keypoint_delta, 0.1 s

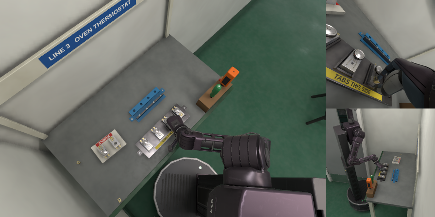R 108 957 237, 13 98 14, -53 -5 85, 7, tips 12 25 104, 13 53 105, 5 37 60, -8 34 53, -18 34 48. Base. Camera 1824, 6 95 32, 100 -6 0

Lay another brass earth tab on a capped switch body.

R500498500502499497497499504t500499500i500501500m500500501r500500501l500500501 B500500500
